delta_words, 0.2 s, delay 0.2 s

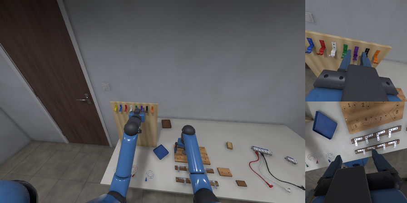R 220 722 439, 0 100 0, 98 0 -18, 94. L -87 447 586, 8 21 97, 100 0 -9, 32. Base. Camera 943, 0 54 84, 100 0 0

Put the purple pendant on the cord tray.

R right 0 L right 2 down 5 away 20 tipaway 0 close 8
